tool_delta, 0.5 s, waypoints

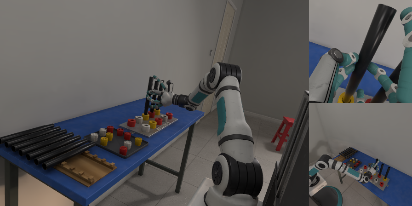R 23 301 1284, -91 4 40, 35 58 74, 66, tips 0 -18 146, 97 -32 140, 12 17 147, -50 68 147, -17 -6 147. Base. Camera 475, 4 26 96, 99 -17 0

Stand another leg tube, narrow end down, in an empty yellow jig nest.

R477516501500500500485t500505497i500500500m491487492r500500500l506504497 B500500500
